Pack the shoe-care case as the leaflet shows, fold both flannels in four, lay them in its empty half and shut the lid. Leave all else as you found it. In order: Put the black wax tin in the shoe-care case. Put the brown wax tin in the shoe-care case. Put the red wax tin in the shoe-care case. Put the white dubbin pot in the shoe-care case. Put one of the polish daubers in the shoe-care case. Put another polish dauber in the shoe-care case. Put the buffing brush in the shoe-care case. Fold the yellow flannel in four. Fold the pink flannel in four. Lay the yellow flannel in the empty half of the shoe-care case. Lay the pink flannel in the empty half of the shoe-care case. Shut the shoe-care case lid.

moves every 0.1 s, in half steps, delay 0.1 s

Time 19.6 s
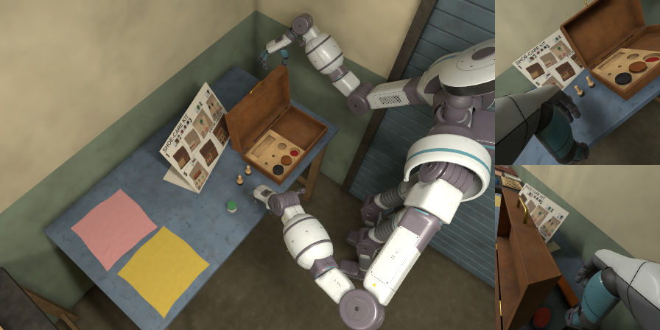C559 R528852604500599488400500503060t522517653i530598655m506598655e629850550 L512879426500600501570500429056t521480653i530404655m506404655e579805305

hold
hold
hold
hold
B502504497
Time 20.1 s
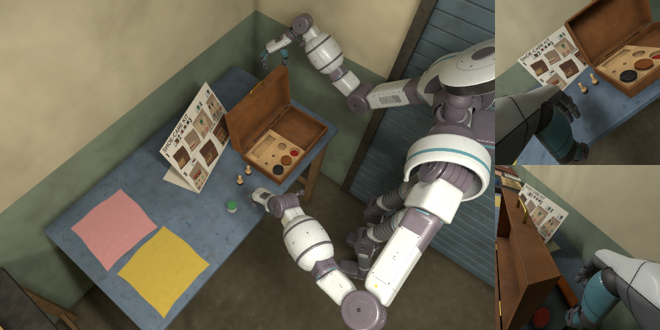C559 R528852605500599488400500503060t522517653i530598655m506598655e629850550 L511879424500600500572500431056t521480653i530404655m506404655e580804305

B505510493
B509517487
B512523483
B515528479
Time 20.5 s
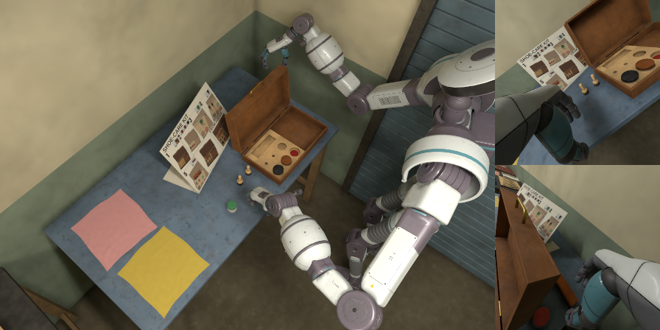C559 R528852605499599488400500505060t522517653i530598655m506598655e628850548 L508878425499600500571500429056t521480653i530404655m506404655e574804304

B518532476
B519534473
B519535473
B519534474
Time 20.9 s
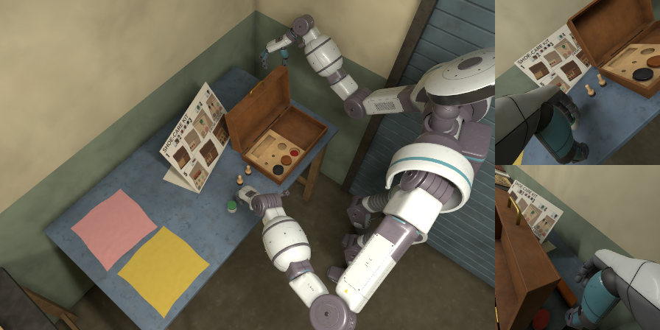C559 R528852605499599488401500511060t522517653i530598655m506598655e624850542 L497878426500600500567500426056t521480653i530404655m506404655e553804301

B518532476
B515528478
B512523482
B509517487
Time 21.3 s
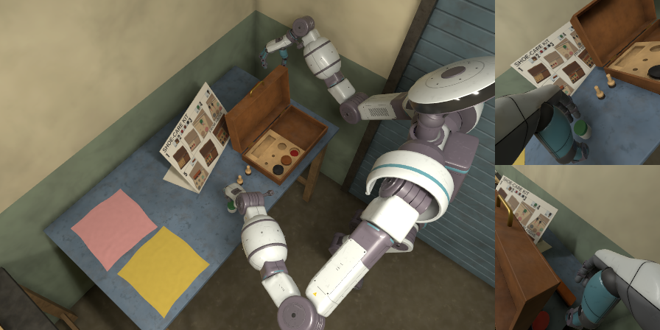C559 R527852605498599488402500519060t522517653i530598655m506598655e619850535 L482879429500600500560500420056t521480653i530404655m506404655e531804301

B506510492
hold
hold
hold
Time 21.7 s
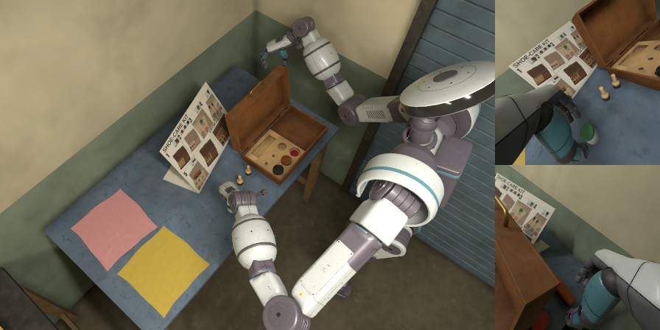C559 R527852605498599488402500521060t522517653i530598655m506598655e617850533 L477879431500600500558500419056t521480653i530404655m506404655e523804301

hold
hold
hold
hold
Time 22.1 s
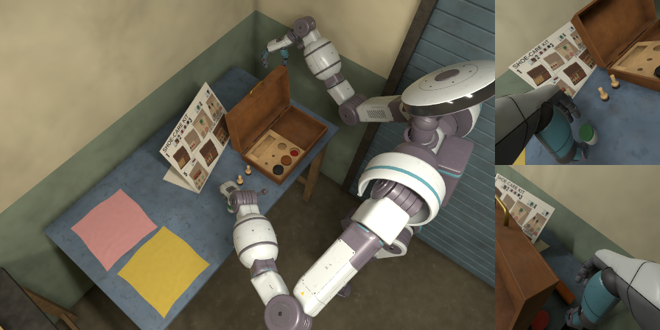C559 R528852605497599488402500521060t522517653i530598655m506598655e617850533 L478878431500600500558500419056t521480653i530404655m506404655e524804301

hold
R505518496498492501500
R506536489498482501500
R508554483497474499500
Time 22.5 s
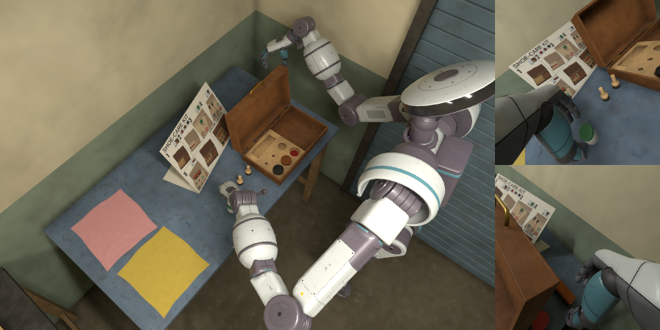C559 R528853605497599488402500519060t522517653i530598655m506598655e617850533 L478878431500600500558500419056t521480653i530404655m506404655e523804301

R508560483497470499500
R509564485496468500500
R510568484496470500500
R512576483496474502500
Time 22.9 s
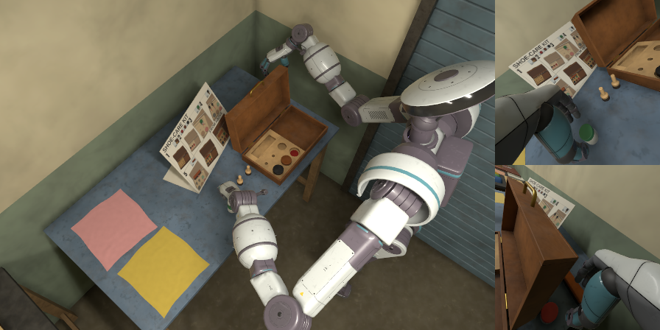C559 R530865601501599486400501499060t522517653i530598655m506598655e621852534 L478879431500600500558500419056t521480653i530404655m506404655e523804301

R512584483496478502500e513512490
R511574486497482499500e507510490
R507554492497488499500
R505530496500494500500
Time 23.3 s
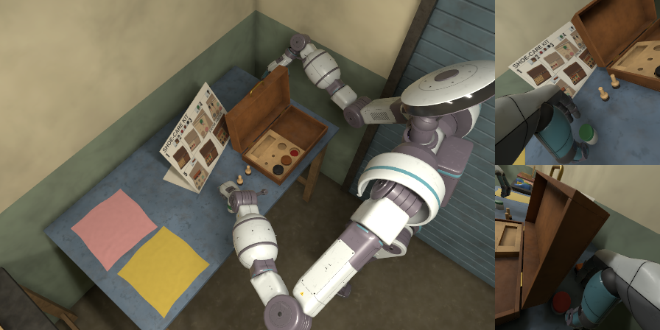C559 R532881598503599483402500482060t522517653i530598655m506598655e624853532 L478879431500600500558500419056t521480653i530404655m506404655e523804301

R502510499500498500500
hold
R500500500
R499504498
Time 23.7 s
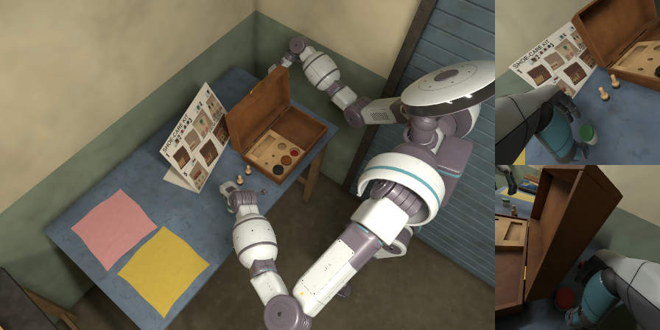C559 R533885597504598483402500479060t522517653i530598655m506598655e624854532 L478878431500600500558500419056t521480653i530404655m506404655e523804301

R498514486
R498526472
R500534471
R501532482503500501500
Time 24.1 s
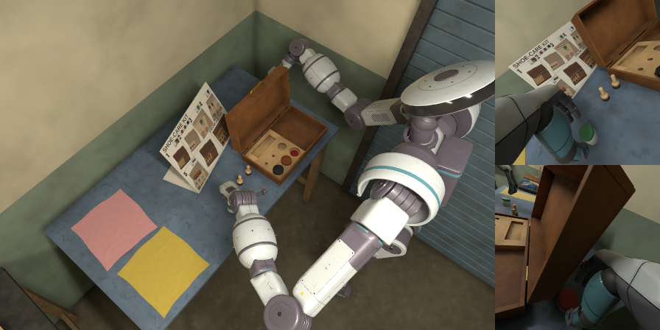C559 R533888594504598483402500479060t522517653i530598655m506598655e625856530 L478879431500600500558500419056t521480653i530404655m506404655e523804301

R501532493
R501532497504500500500
R500520500
hold
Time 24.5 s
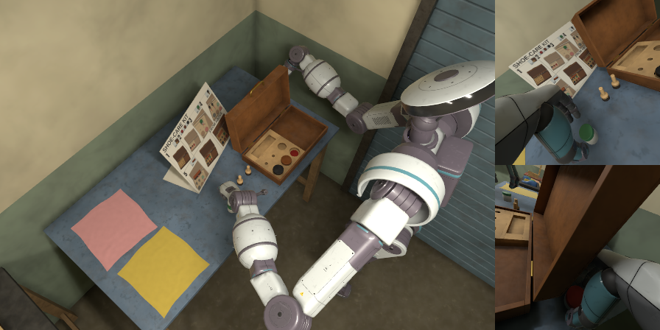C559 R533895592504599485402500479060t522517653i530598655m506598655e627858527 L478879431500600500558500419056t521480653i530404655m506404655e523804301

hold
hold
Rt500502500i500498500m500498500
Rt500505500i500495500m500495500
Rm500495500
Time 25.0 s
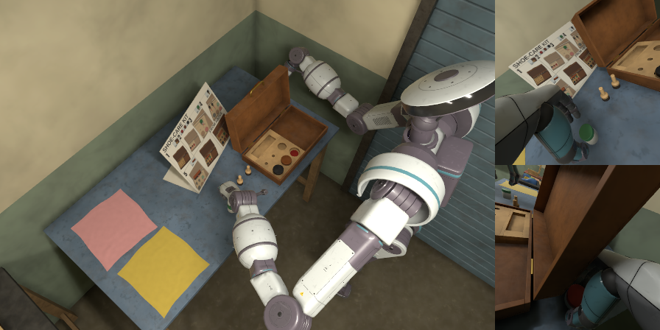C559 R533895592504599486402500479059t522518654i530597655m506597655e627859527 L478879431500600500558500419056t521480653i530404655m506404655e523804301

Rt500505500i500495500m500495500
Rt500504500i500495500m500495500
Rt500504500i500495500m500495500
Rt500504500i500498500m500495500
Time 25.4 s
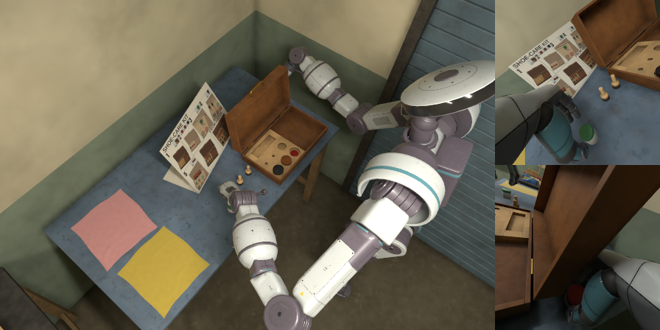C559 R533895592504599486402500479047t522523654i529591655m506591655e627859527 L478879431500600500558500419056t521480653i530404655m506404655e523804301

Rt500500499i501500500m500495500
Rt500504499i500497499m500499499
Rt500508499i500494499m500499499
Rt500514498i500492499m500498499
Rm500497499
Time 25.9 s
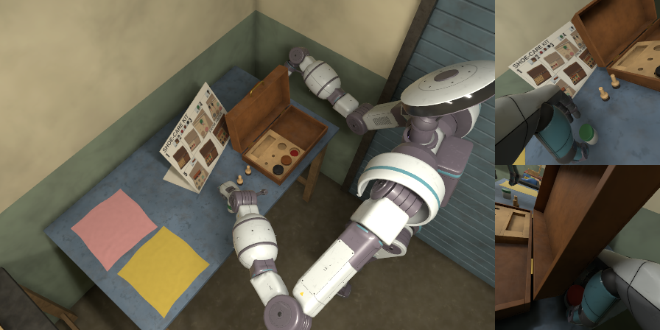C559 R533896592504599486402500479045t522523653i530589654m506589654e627859527 L478879431500600500558500419056t521480653i530404655m506404655e523804301

R498494501i500492499m500496499
R492472506t501512498i499491498m500495499
R484442514
R475416518500502504500
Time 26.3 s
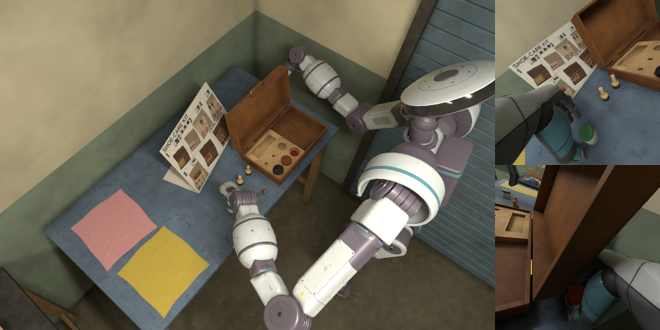C559 R532894593504599486402501479044t521525653i530589655m506589654e627858527 L478879431500600500558500419056t521480653i530404655m506404655e523804301

R473402519501506506500e469474519
R474398516500510511500e470480511
R475394513501512513500e473482508
R477396513501512513500e475484507
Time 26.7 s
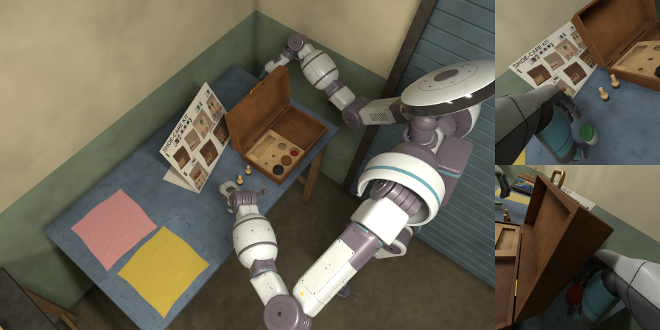C559 R527874596498599486402496483044t521524653i530589655m506588654e621853531 L478878431500600500558500419056t521480653i530404655m506404655e523804301

R475394513502512514500e473482508
R474396512502514514500e470480507
R474396512502514514500e470478507
R474394512502514514500e469476510
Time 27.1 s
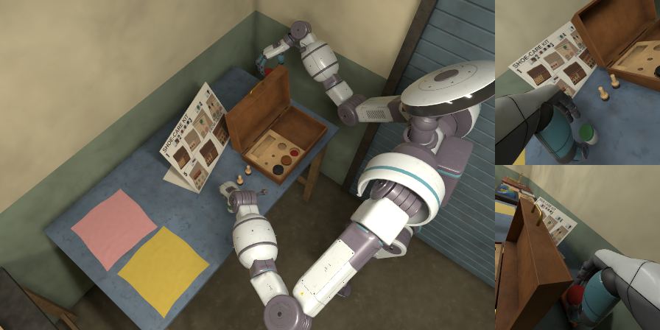C559 R521852599487598488401486492044t521524653i530589655m506588654e615849533 L478879431500600500558500419056t521480653i530404655m506404655e523804301

R479396507502514514500e470478507
R489396494501514517500e493490508
R500400476502514519500e514504507
R521422449502510514500
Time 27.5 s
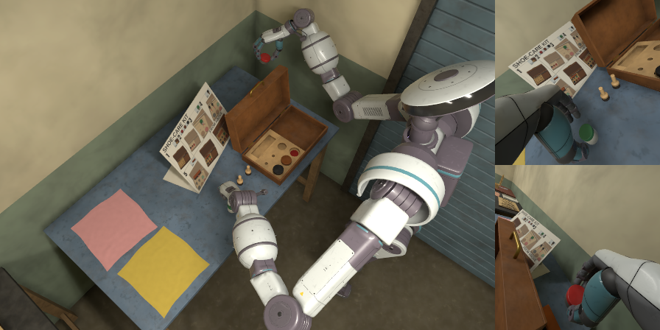C559 R516830600476597491403476502044t521524653i530589655m506588654e611845535 L478879431500600500558500419056t521480653i530404655m506404655e524804301

R539444425500504509500
R550468412499500507500e553540481
R555484407e567546478
R560496405500498504500e556550464
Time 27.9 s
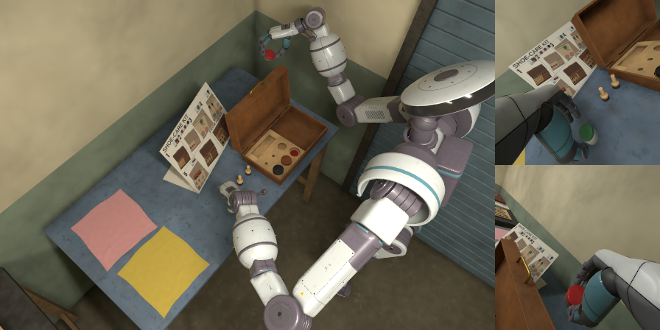C559 R522816587467594494406467506044t521524653i530589655m506588654e617851531 L478879431500600500558500419056t521480653i530404655m506404655e524804301

R559500403498498505500e547550453
R555510403497500503500e573546467
R550516403499498503500e577542467
R545532405497496499500
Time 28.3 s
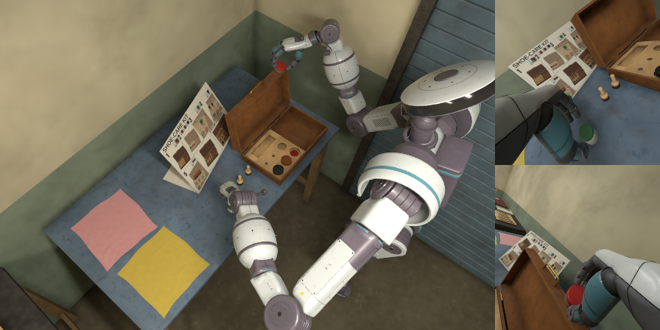C559 R533816570464593494407464506044t521524653i530589655m506588654e630861524 L478879431500600500558500419056t521480653i530404655m506404655e523804301

R537548407497494493500
R526560411496492486500
R519570417495490485500e557524470
R515574421495490485500e571518483
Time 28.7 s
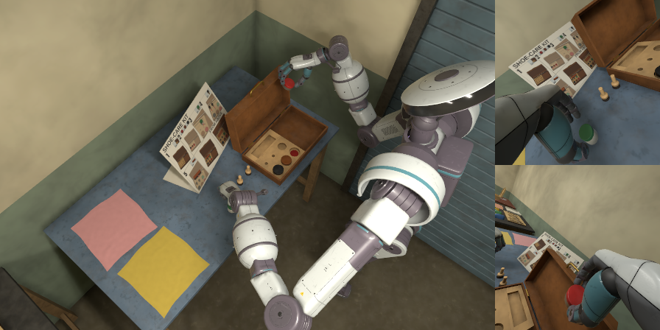C559 R542824548467594493406467504044t521524653i530589655m506588654e642869514 L478879431500600500558500419056t521480653i530404655m506404655e523804301

R514578424496492486500
R514576425496492486500
R514578424496492486500
R511576423496492486500
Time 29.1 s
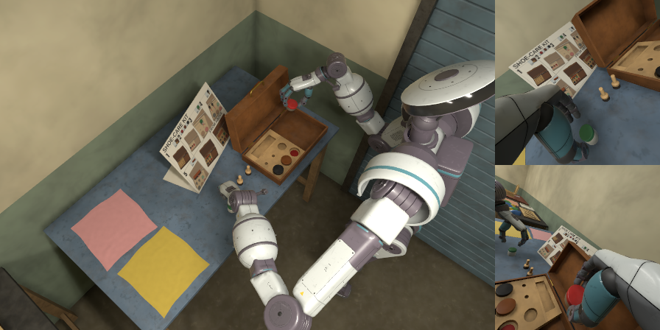C559 R545840531477597489403477499044t521524653i530589655m506588654e654873508 L478878431500600500558500419056t521480653i530404655m506404655e523804301

R509578423498492486500e536516449
R511578427497490484500e531514453
R512578429497490484500e529512458
R510586439497492484500e533510461
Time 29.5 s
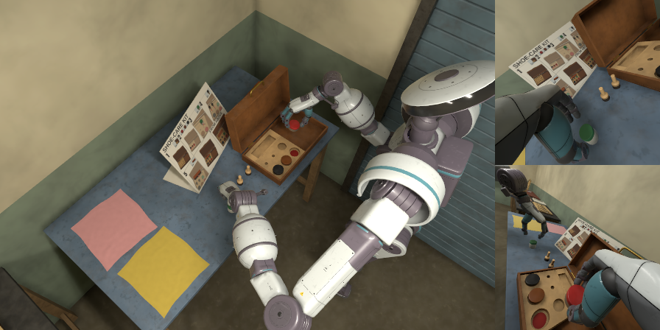C559 R548857515488598486401487494044t521524653i530589655m506588654e662876498 L478878431500600500558500419056t521480653i530404655m506404655e524804301

R506590451499494487500e546502486
R502582471500496489500e548494518
R501570488500498491500e534494522
R499538498t502513498
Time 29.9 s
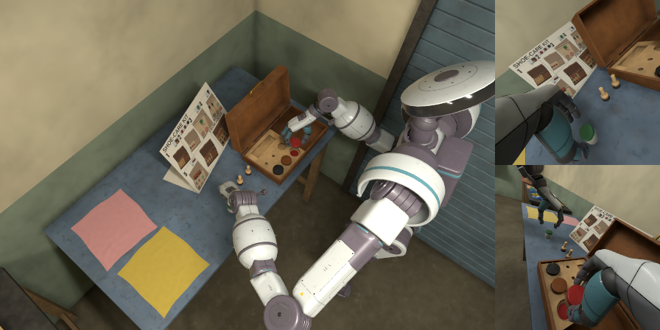C559 R550875504499599485401498489044t521524653i530589655m506588654e671877495 L478879431500600500558500419056t521480653i530404655m506404655e523804301

R500512500499500498500
hold
R500500500
R500504500
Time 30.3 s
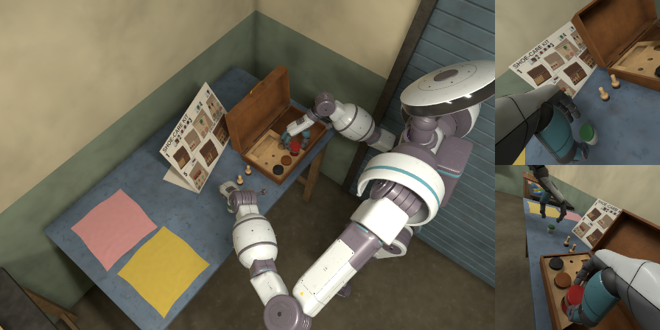C559 R550880504502599485401500489044t522524653i530589655m506588654e672877496 L478878431500600500558500419056t521480653i530404655m506404655e523804301

R503518501
R503532503
R505534502
R503526501
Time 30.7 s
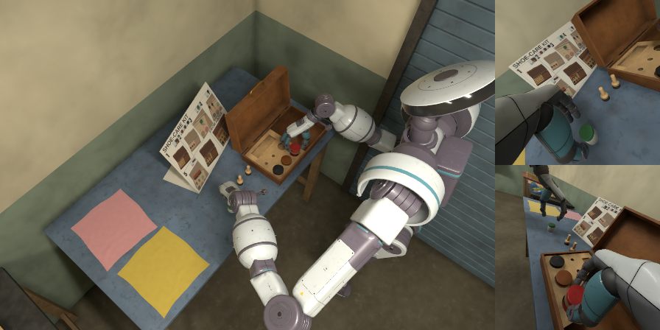C559 R551883504502599485401500489044t522524653i530589655m506588654e674877495 L478879431500600500558500419056t521480653i530404655m506404655e523804301

R501522502
R500520500
R500512500
hold
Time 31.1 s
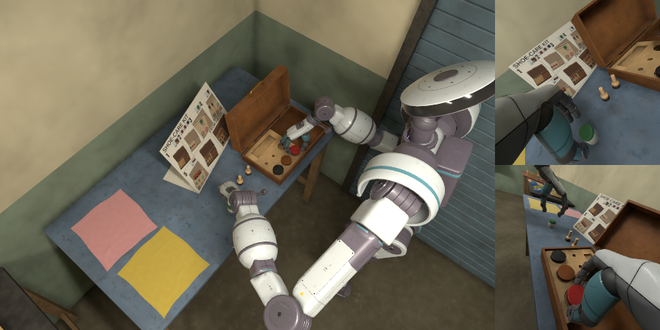C559 R551888505502599485401500489044t522524653i530589655m506588654e677877494 L478879431500600500558500419056t521480653i530404655m506404655e523804301

hold
L498518510t500497500i500503500m500503500
L497536519i500502500m500502500
L497546519t500499500
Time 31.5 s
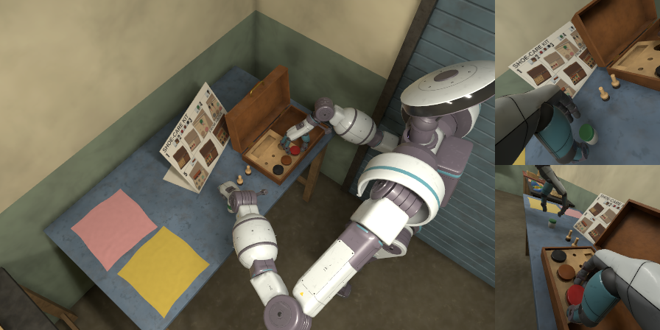C559 R551889505502599485401500489044t522524653i530589655m506588654e677877494 L478880431500600500558500419055t521480653i530404655m506405655e523805301

L497542512i500501500m500501500
L498538505t500496500i500503500m500502500
L501532502t500499500i500501500m500501500
L500520500
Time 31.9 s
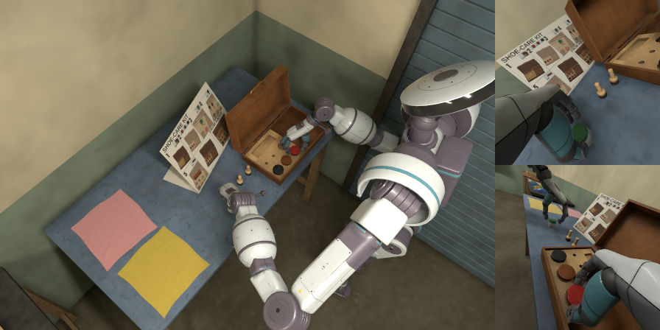C559 R551889505502599485401500489044t522524653i530589654m506588654e677877494 L477888434500600500558500419052t521479653i530406655m506406655e524812305

Lm500499500
hold
hold
Rt500506499i500496499m500498499 Lt500497500i500504500m500504500
Rt500499500i500499500m500499500 Lt500495500i500505500m500505500
